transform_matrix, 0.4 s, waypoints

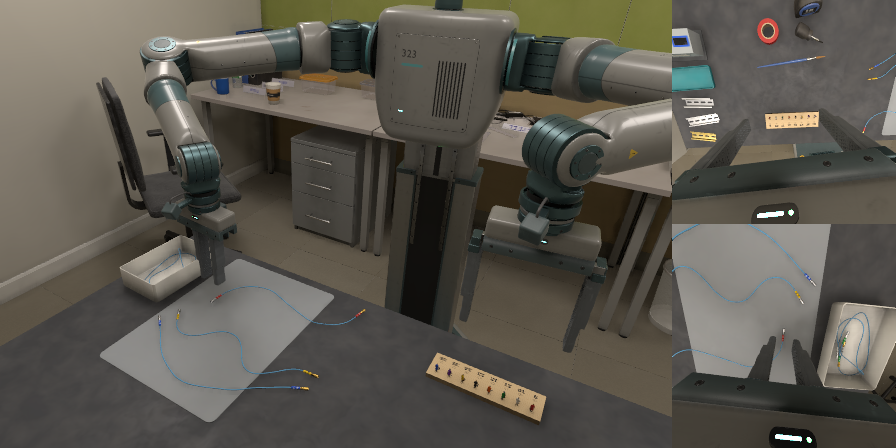R 563 -323 67, -1 0 -100, -19 -98 1, 31. L 640 280 221, 0 0 -100, 0 -100 0, 128. Camera 1211 253 659, -80 -36 -49, -42 91 2
right matrix: 0.982 -0.186 -0.010 0.563 -0.186 -0.982 -0.004 -0.323 -0.009 0.006 -1.000 0.067; gripper: 0.031
left matrix: 1.000 -0.001 0.001 0.640 -0.001 -1.000 -0.003 0.280 0.001 0.003 -1.000 0.221; gripper: 0.128

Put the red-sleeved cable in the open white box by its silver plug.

right matrix: 0.982 -0.188 0.000 0.563 -0.188 -0.982 0.000 -0.321 0.000 0.000 -1.000 0.053
left matrix: 1.000 -0.001 0.001 0.640 -0.001 -1.000 -0.003 0.280 0.001 0.003 -1.000 0.222
